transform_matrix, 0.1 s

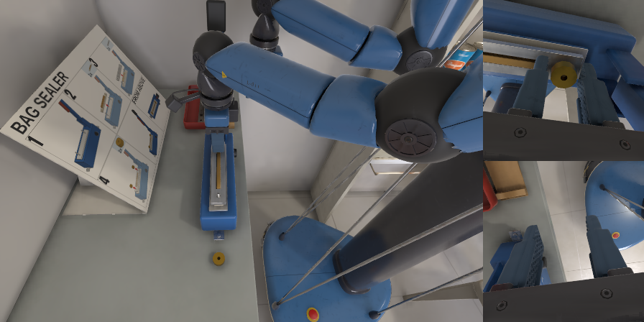R 319 -317 146, 0 0 -100, -100 1 0, 46. L 432 -160 105, 0 -5 -100, 1 -100 5, 32. Base. Camera 423 259 518, -8 -65 -76, -100 7 5
right matrix: -0.006 -1.000 0.002 0.319 -1.000 0.006 0.002 -0.317 -0.002 -0.002 -1.000 0.146; gripper: 0.046
left matrix: 1.000 0.008 -0.004 0.432 0.008 -0.999 -0.051 -0.160 -0.005 0.050 -0.999 0.105; gripper: 0.032
base: 0.000 0.000 0.000

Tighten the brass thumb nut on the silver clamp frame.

right matrix: -0.005 -1.000 0.003 0.319 -1.000 0.005 0.003 -0.317 -0.003 -0.003 -1.000 0.146
left matrix: 0.978 0.207 -0.001 0.431 0.207 -0.977 -0.056 -0.161 -0.012 0.055 -0.998 0.105; gripper: 0.039
